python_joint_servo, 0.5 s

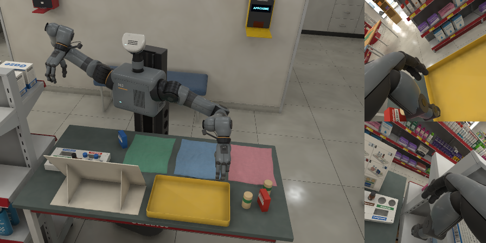R joints 114 117 -65 118 -73 95 -145, 372 -278 444, 1 -1 -100, 100 -8 1, 58, tips 17 10 124, 27 84 124, 6 84 124, -13 40 67. L joints -26 63 44 114 61 -79 21, 408 611 177, 0 0 -100, -91 -41 0, 67, tips 17 -5 124, 27 -89 125, 6 -89 125, -13 -40 67. Torso joints 591. Base. Camera 1549 848 1200, -78 -29 -55, -38 92 4
right.servo_j([1.982, 2.038, -1.128, 2.060, -1.271, 1.655, -2.534])
right.gripper.move(0.058)
right.move_thumb(0.017, 0.010, 0.124)
right.move_index(0.027, 0.084, 0.124)
right.move_middle(0.006, 0.084, 0.124)
right.move_ring(-0.013, 0.040, 0.067)
left.servo_j([-0.457, 1.092, 0.759, 1.998, 1.064, -1.371, 0.364])
left.gripper.move(0.067)
left.move_thumb(0.017, -0.005, 0.124)
left.move_index(0.027, -0.089, 0.125)
left.move_middle(0.006, -0.089, 0.125)
left.move_ring(-0.013, -0.040, 0.067)
torso.move(0.591)
base.move(0.000, 0.000, 0.000)

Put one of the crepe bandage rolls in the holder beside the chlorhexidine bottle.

right.servo_j([1.982, 2.036, -1.128, 2.059, -1.271, 1.657, -2.533])
left.servo_j([-0.381, 1.161, 0.696, 1.716, 0.964, -1.309, 0.418])
left.gripper.move(0.068)
left.move_thumb(0.017, -0.004, 0.124)
left.move_ring(-0.013, -0.040, 0.066)
